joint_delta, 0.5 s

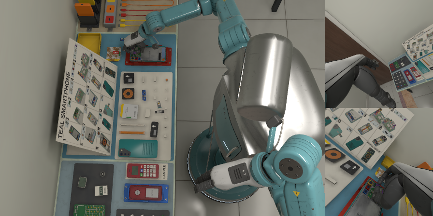R joints -24 56 18 105 51 -46 23, 383 -495 872, 3 12 -99, 97 -25 0, 2, tips 18 34 106, 18 57 108, 7 44 64. L joints 166 42 -82 97 121 -115 64, 256 198 1483, 0 0 -100, -100 0 0, 96, tips 15 12 123, 21 -106 124, 4 -106 125. Torso joints 364. Base. Camera 387 268 2296, -4 -32 -95, -97 24 -4

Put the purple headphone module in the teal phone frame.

R528518476409561542433498t500505497i500497498m500500500 B500500500
